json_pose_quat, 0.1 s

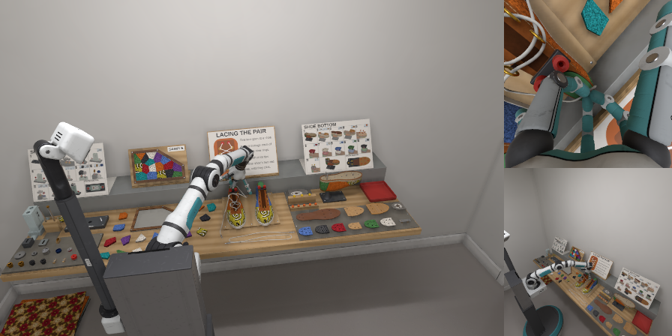R 740 -271 122, 19 36 -91, 98 -14 15, 3, tips 0 -9 133, 113 -37 129, 7 7 134, -7 8 134, -113 -37 129. Base. Camera -833 -279 1203, 85 -6 -53, -10 -99 -5
{"arm": {"position": [0.740, -0.271, 0.122], "rotation": [0.073, -0.729, -0.652, -0.197], "gripper": 0.003, "thumb": [0.000, -0.009, 0.133], "index": [0.113, -0.037, 0.129], "middle": [0.007, 0.007, 0.134], "ring": [-0.007, 0.008, 0.134], "little": [-0.113, -0.037, 0.129]}, "base": [0.000, 0.000, 0.000]}

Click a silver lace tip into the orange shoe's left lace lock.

{"arm": {"gripper": 0.000, "thumb": [0.000, -0.005, 0.132], "index": [0.113, -0.036, 0.129], "middle": [0.002, 0.004, 0.133], "ring": [-0.003, 0.004, 0.133]}}
